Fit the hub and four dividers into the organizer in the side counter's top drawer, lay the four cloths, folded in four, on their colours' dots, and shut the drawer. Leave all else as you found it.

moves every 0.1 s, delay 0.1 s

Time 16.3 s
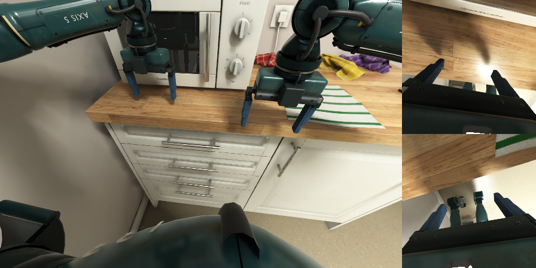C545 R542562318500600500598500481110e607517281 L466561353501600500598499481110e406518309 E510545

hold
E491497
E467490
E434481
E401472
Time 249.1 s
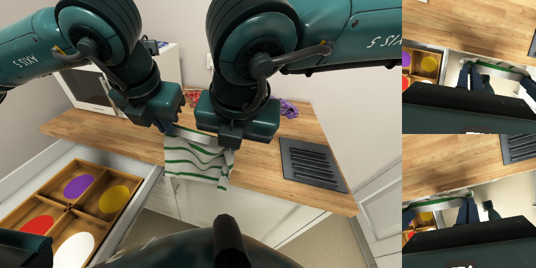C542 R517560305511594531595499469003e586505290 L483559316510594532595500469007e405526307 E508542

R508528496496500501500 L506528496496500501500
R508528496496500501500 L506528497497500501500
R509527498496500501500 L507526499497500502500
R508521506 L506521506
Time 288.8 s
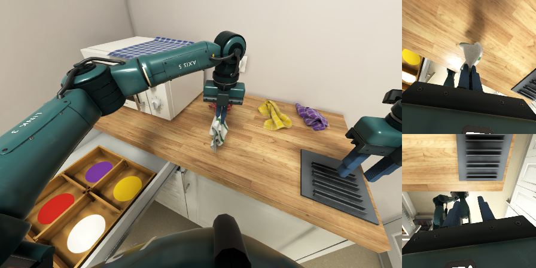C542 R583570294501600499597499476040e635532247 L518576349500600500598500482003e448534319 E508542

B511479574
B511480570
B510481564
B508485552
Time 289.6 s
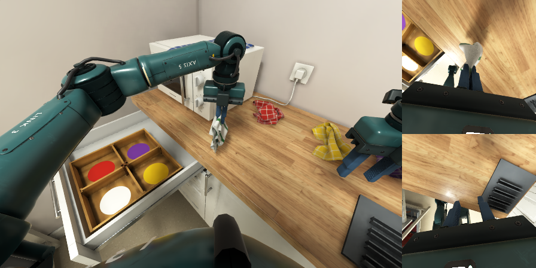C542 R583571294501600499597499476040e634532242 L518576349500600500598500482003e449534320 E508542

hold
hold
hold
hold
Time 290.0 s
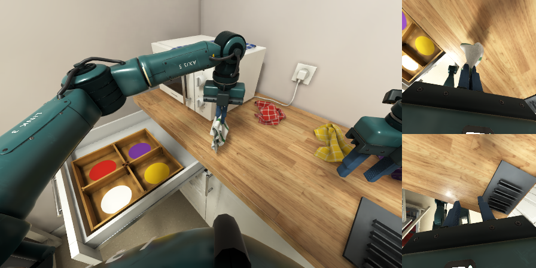C542 R583571294501600499597499476040e634532243 L518576349500600500598500482003e449534320 E508542

hold
hold
hold
hold
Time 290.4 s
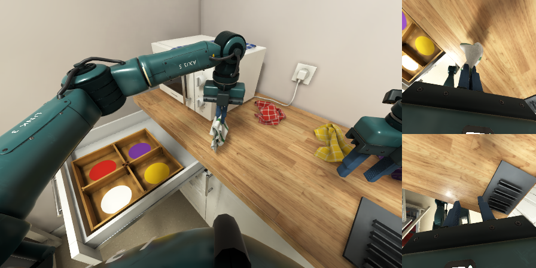C542 R583571294501600499597499476040e634532243 L518576349500600500598500482003e449534320 E508542

hold
hold
hold
hold
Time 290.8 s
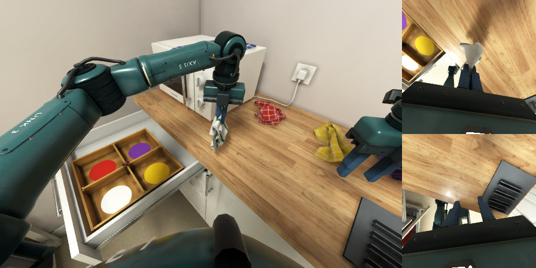C542 R583571294501600499597499476040e634532243 L518576349500600500598500482003e449534320 E508542

hold
hold
hold
hold
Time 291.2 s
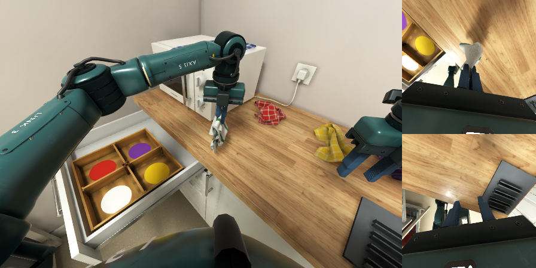C542 R583571294501600499597499476040e634532243 L518576349500600500598500482003e449534320 E508542

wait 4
L491501496500498500500
L481501491500495500500
L470501486500493500500
L463502483500492500500
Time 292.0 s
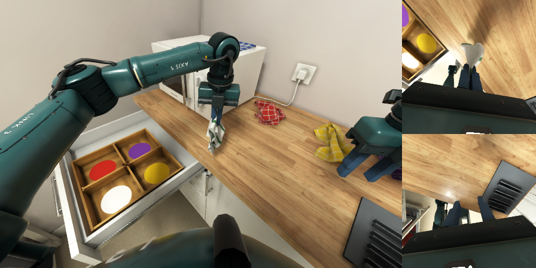C542 R583571294501600499597499476040e634532242 L511577345500600500599500488003e441535320 E508542

L460502482499491500500
L459502481499490500500
L460502481499490500500
L460502481500491500500
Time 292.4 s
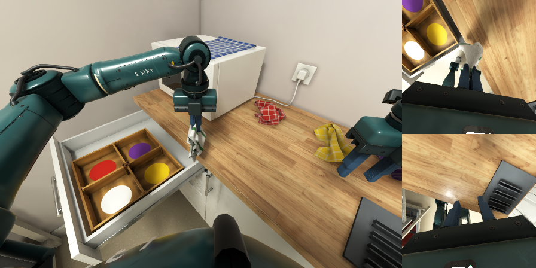C542 R583571294501600499597499476040e634532242 L494578338500600500600500502003e422537317 E508542

L460502482500491501500
L459502482499491501500
L460502482499491500500
L460502481500490500500
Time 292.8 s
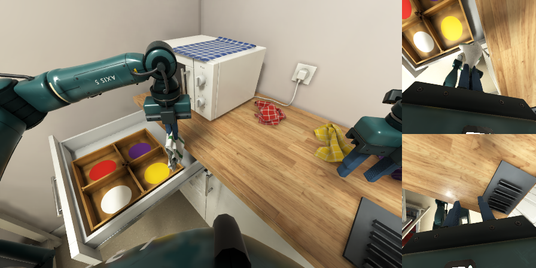C542 R583571294501600499597499476040e634532242 L476579330500600500599500515003e405539309 E508542

L460502481500490500500
L460503482499491500500
L460503482499491501500
L460503481499491501500
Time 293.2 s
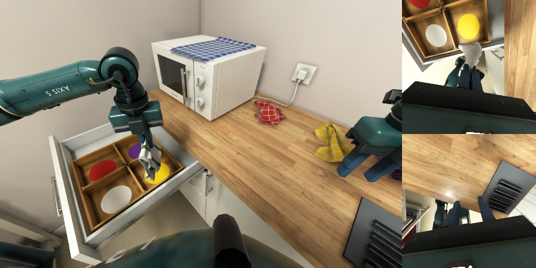C542 R583571294501600499597499476040e634532243 L462580323501600500596499527003e393540300 E508542

L460504482500491500500
L460506483500491500500
L460507483500492501500
L460507483499492501500
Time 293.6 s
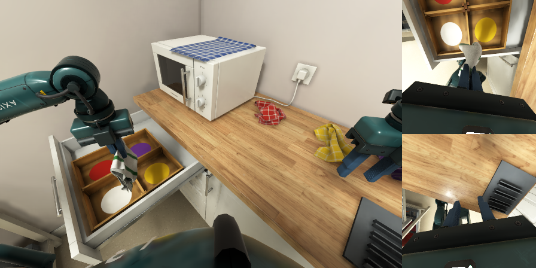C542 R583571294501600499597499476040e634532242 L443582315500600500591500540003e377541280 E508542

L460507484499492500500
L460507484500492500500
L459508483500491501500
L460508483500491501500
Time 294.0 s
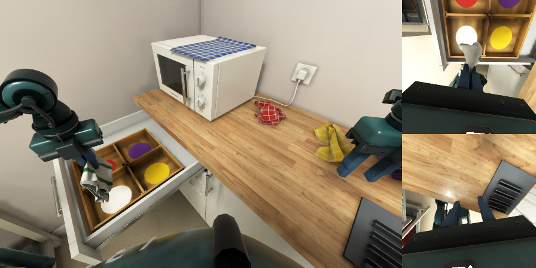C542 R583571294501600499597499476040e634532242 L428585309500600500587500550003e370540264 E508542

L460507483500492500500
L460507483500492500500e497498452
L460507483500492500500
L460509483500492500500
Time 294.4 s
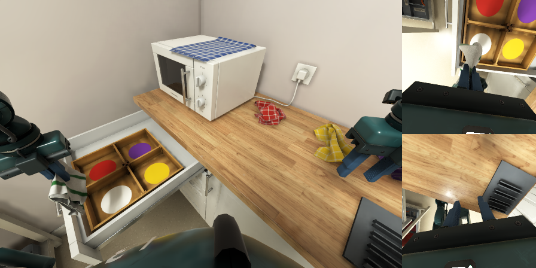C542 R583571294501600499597499476040e634532243 L408589301501600501579499561003e367539237 E508542

L465515483499494501500
L473522483499496501500
L481522487
L489516491
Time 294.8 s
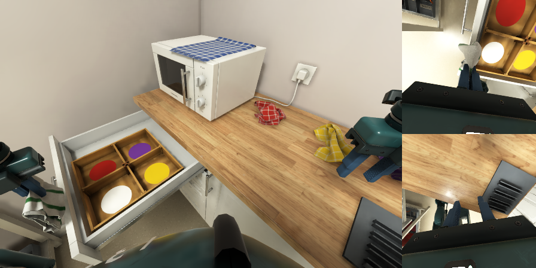C542 R583571294501600499597499476040e634532243 L396597294500600500575500566003e370536224 E508542

L495509496
hold
L500500500
hold
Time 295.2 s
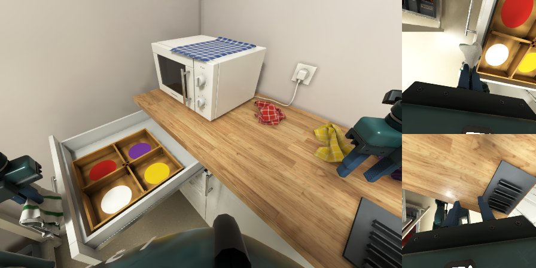C542 R583571294501600499597499476040e634532242 L395599293500600500575500566003e370536222 E508542

hold
hold
hold
hold
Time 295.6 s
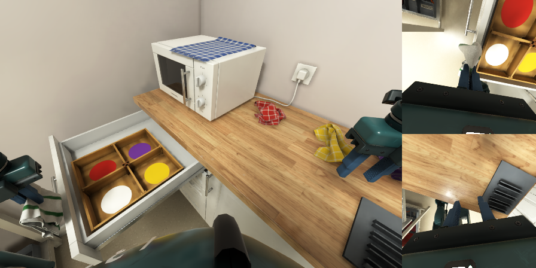C542 R583571294501600499597499476040e634532242 L395599293500600500575500566003e370536222 E508542

hold
L501505500
L501511501
L501516501
L502519502e498502505
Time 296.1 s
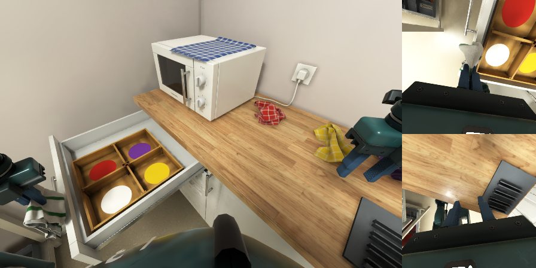C542 R583571294501600499597499476040e634532243 L395602293500600500575500566003e370536223 E508542

L507518505e497505511
L511514510
L513512512
L513512512
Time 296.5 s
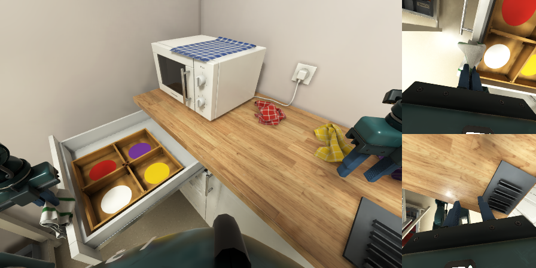C542 R583571294501600499597499476040e634532243 L398609296500600500575501566003e369537228 E508542

L513513511
L512514511499500501500
L512514511498500503500
L511514510497500503500
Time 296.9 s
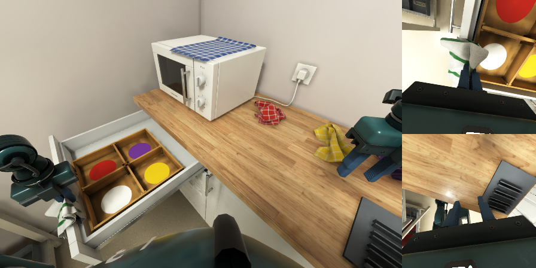C542 R583571294501600499597499476040e634532243 L404615302498600498575503566003e367539241 E508542

L511515510497500503500
L511514510497500504500
L511514510497500504500
L511514510497500503500
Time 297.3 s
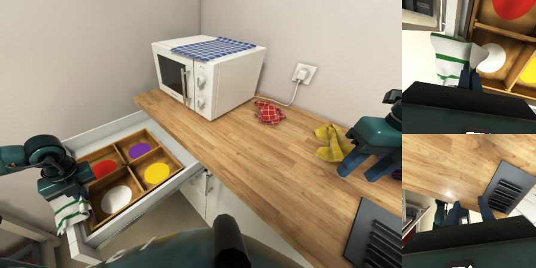C542 R583571294501600499597499476040e634532243 L409622306492599493574510566003e368542255 E508542

L511515509497500503500
L511515509497500504500
L510515509497500505500
L510515509496500505500
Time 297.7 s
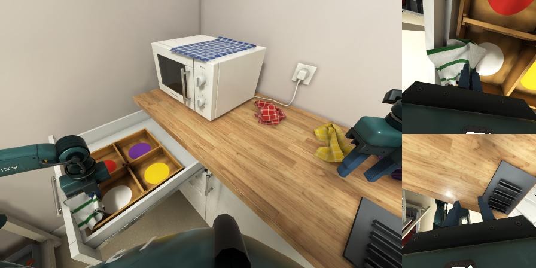C542 R583571294501600499597499476040e634532243 L414628310487598488574518565003e371546267 E508542

L510515509496500505500
L510515509496500504500
L508512507497500503500
L505508505498500502500
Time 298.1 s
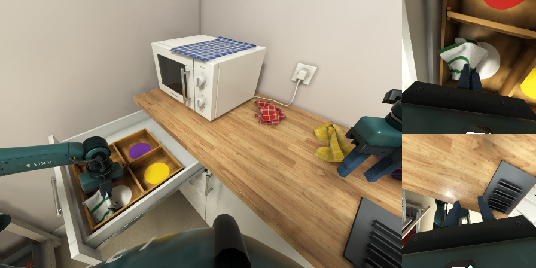C542 R583571294501600499597499476040e634532243 L417634313481597483572526564003e375549276 E508542

L502504503
hold
hold
hold
L501500501498500503500
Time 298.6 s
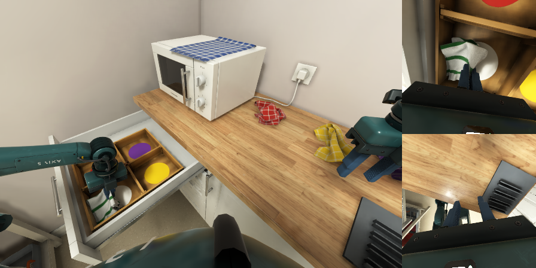C542 R583571294501600499597499476040e634532243 L418635314480596482572527564003e377551279 E508542

L502501502496500505500
L503501503494500507500e514504521
L504502504492500509500
L504502504492500509500
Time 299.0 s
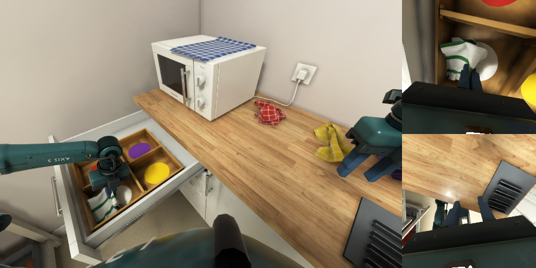C542 R583571294501600499597499476040e634532243 L419636315474594477570535562003e380552284 E508542

L504502504492500510500
L504501504492500510500
L504501504491500510500
L504501503491500509500
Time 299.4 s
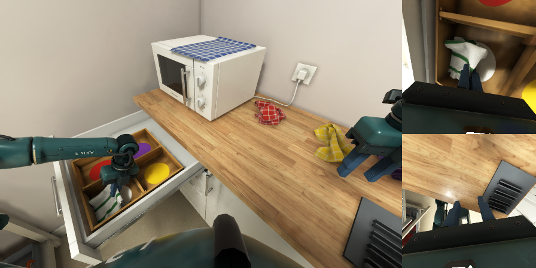C542 R583571294501600499597499476040e634532243 L421636317461586466564552557003e389555294 E508542

L504500503492500509500
L504500503492500509500
L504500503492500509500
L503500503493500508500e520505513
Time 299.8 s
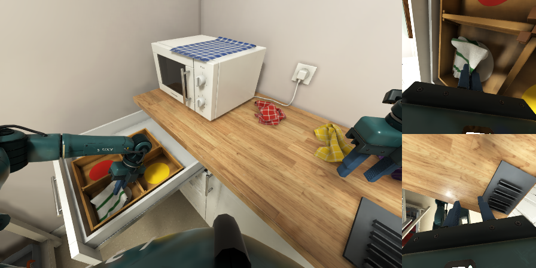C542 R583571294501600499597499476040e634532243 L422636318450575456556566550003e398559302 E508542

L502500502496500506500
hold
L500500500499500501500
hold
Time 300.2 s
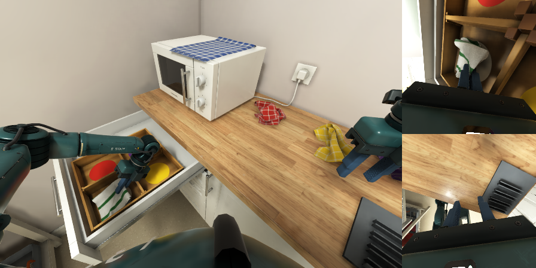C542 R583571294501600499597499476040e634532243 L423637319444567451550574545003e404560305 E508542

hold
L502502501502500497500e498496500
L503503503504500496500
L502501503503500497500
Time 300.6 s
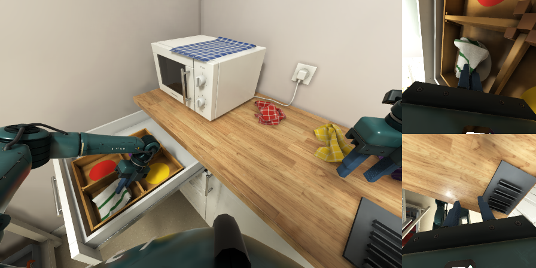C542 R583571294501600499597499476040e634532243 L424637319446569452552572546003e403559305 E508542

L501500501
hold
hold
L500500500500500500510
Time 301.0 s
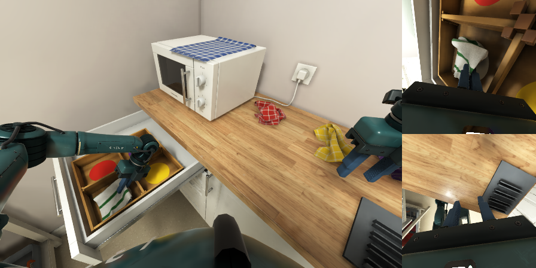C542 R583571294501600499597499476040e634532243 L424637320447571453553571547003e403559305 E508542

L499499499500500500507
hold
L499498499500500500505
L499498499
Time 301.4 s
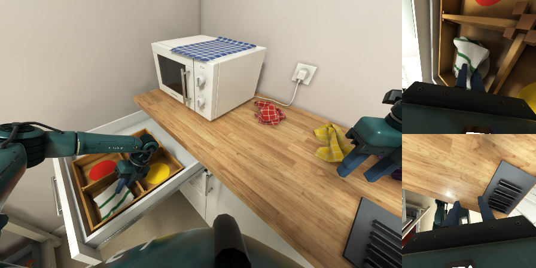C542 R583571294501600499597499476040e634532243 L424637319447571453553571547011e402559305 E508542

L499498500
hold
hold
hold
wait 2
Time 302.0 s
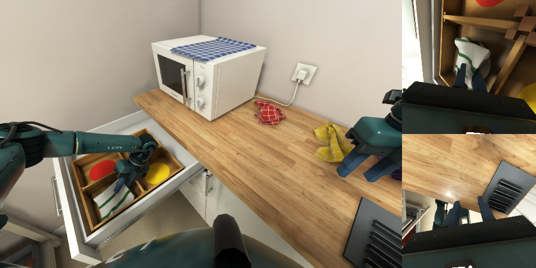C542 R583571294501600499597499476040e634532243 L424636319447571453553571547015e402559305 E508542

L502497501
L504495503500500500503
L507492506e506493506
L508490507e508489508
L508488508e507489507
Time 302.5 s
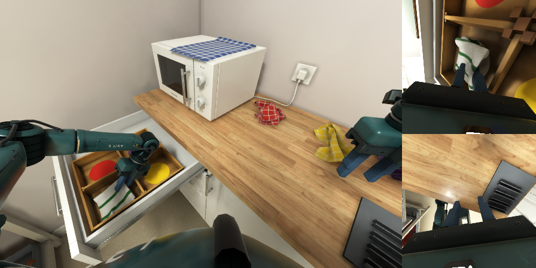C542 R583571294501600499597499476040e634532243 L425634320447571453553571547018e403557306 E508542

L508488507e505491505
L508488507500500499500e505490505
L509488508501500498500e505487505
L509488507502500498500e505488505
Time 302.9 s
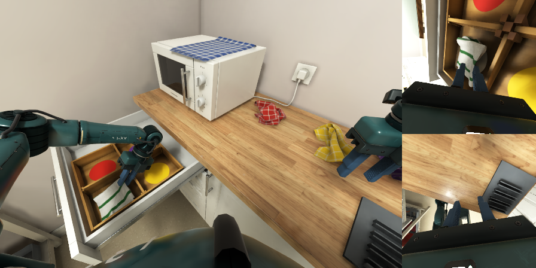C542 R583570294501600499597499476040e634532243 L429628324448572454554570547018e407551309 E508542

L508488507502500498500
L507488507502500498500
L507488506503500497500
L506487505505500495500
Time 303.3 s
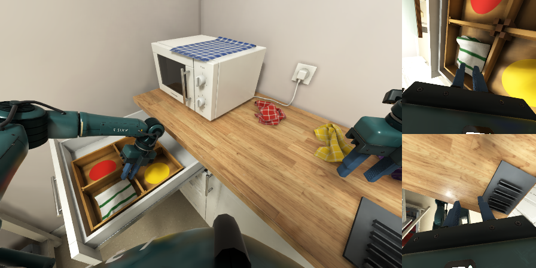C542 R583571294501600499597499476040e634532243 L433623327450575456556567549018e407548310 E508542

L505486505506500493500
L504486505507500492500
L505486504507500491500
L505486504507500492500
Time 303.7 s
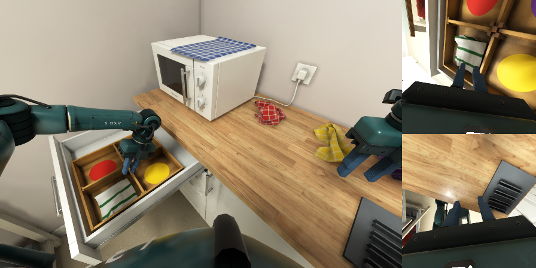C542 R583570294501600499597499476040e634532243 L435617329458583463562556555018e401544306 E508542

L505486504507500492500
L503489503505500494500
L502492503504500496500
L501497501502500498500
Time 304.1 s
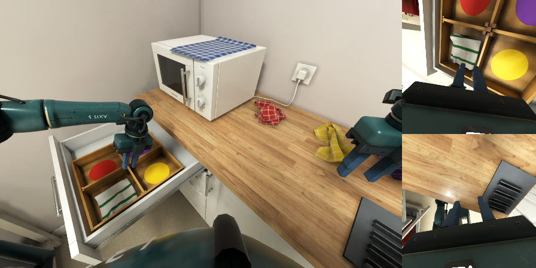C542 R583570294501600499597499476040e634532243 L437612330466590471567544559018e397541303 E508542

hold
L500500500
hold
hold
R502501503500504500500 L501498500500501499500
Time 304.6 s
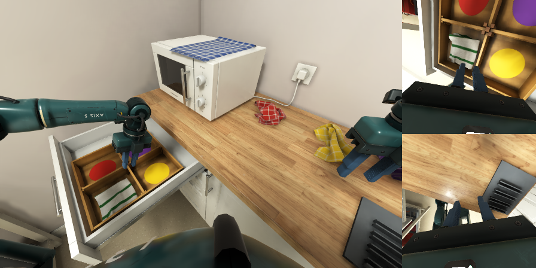C542 R583570294501600499597499476040e634532243 L437611331468591472568542560018e396541303 E508542

R504503506500508500500 L501495500500502498500
R506505510500513500500 L501492500501503498500
R508506512500516500500 L501491500501504497503
R509506513500517500500 L501490500501505497500
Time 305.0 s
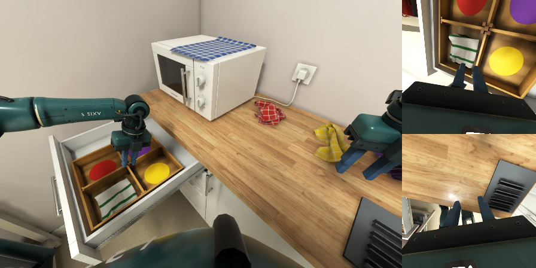C542 R585572297501600499593499463040e634532243 L437609331470592474571540558018e395540302 E508542

R509506513500517500500 L501490500502505497500
R508506513501517500500 L501490500502505497500
R508506513501518500500 L501490501501504497500
R509506513500518500500 L501490500501505497500
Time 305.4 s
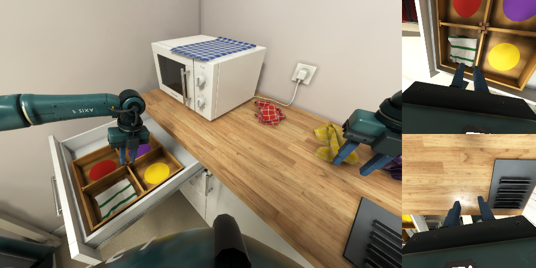C542 R589575304500600499578499438040e633533245 L438604331473594479578534553021e392538300 E508542

R509507513500517500497 L501491500501505497503
R509506512501517500500 L501491500501504497500
R508506512501517500500 L501490500501504497500
R509506513500517500500 L501489500502505497500
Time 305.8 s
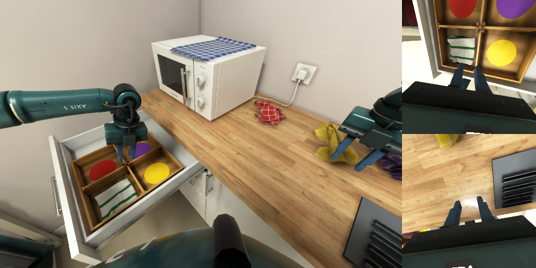C542 R593578309500600500560500420037e633534247 L438600331476595482583530548024e390537298 E508542

R509506513500517500500 L501490500502505497500
R509506513500517499500e498498506 L501491500501505496500
R508506513500517499500e498497506 L502490500501504496503
R508506513501517500500 L502490500501504497500
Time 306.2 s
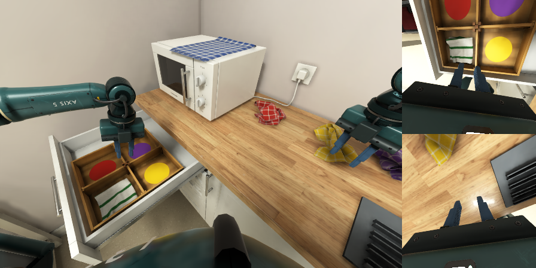C542 R596580314500600499541499409037e632534249 L438596331479597486587525543024e388536296 E508542

R509506513501517500500 L501490500501505497500
R509507513500518500500 L501490500501505497500
R508506513500517500500 L501490500502505497500
R508506513501517500500 L501490500502504497500
